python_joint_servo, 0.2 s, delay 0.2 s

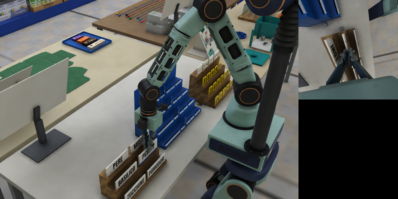R joints -28 25 17 126 -14 31 -33, 310 262 125, 0 0 -100, -100 1 0, 4. Torso joints 400. Base. Camera -241 1077 1049, 46 -68 -57, -83 -56 1
arm.servo_j([-0.485, 0.433, 0.304, 2.199, -0.248, 0.537, -0.582])
arm.gripper.move(0.004)
torso.move(0.400)
base.move(0.000, 0.000, 0.000)

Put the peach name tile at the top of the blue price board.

arm.servo_j([-0.319, 0.233, 0.366, 2.232, -0.128, 0.694, -0.782])
arm.gripper.move(0.000)
